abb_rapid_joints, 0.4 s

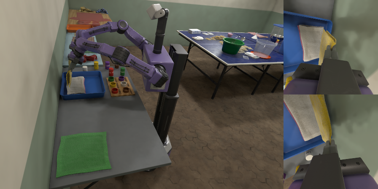R joints 128 19 43 68 -39 -61 -49, 701 -158 1003, 46 8 -88, 87 16 47, 4. L joints 122 5 57 65 84 79 -49, 667 38 1003, 46 8 -88, 87 16 47, 4. Torso joints 663. Base. Camera 365 1226 1632, -16 -81 -57, -99 12 11
T_ROB_R: MoveAbsJ [127.7,18.8,43.1,68.4,-39.2,-61.3,-49.3], vmax, fine, tool0;
T_ROB_R: g_MoveTo 4.3;
T_ROB_L: MoveAbsJ [121.9,5.3,57.4,64.7,83.8,79.2,-48.7], vmax, fine, tool0;
T_ROB_L: g_MoveTo 4.3;
Set_torso [663.2];
Set_base [0.0,0.0,0.0];

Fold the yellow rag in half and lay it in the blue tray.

T_ROB_R: MoveAbsJ [121.2,15.4,43.4,60.6,-40.3,-57.6,-52.5], vmax, fine, tool0;
T_ROB_R: g_MoveTo 0.4;
T_ROB_L: MoveAbsJ [116.9,3.4,56.2,59.0,82.1,75.4,-49.0], vmax, fine, tool0;
T_ROB_L: g_MoveTo 0.9;
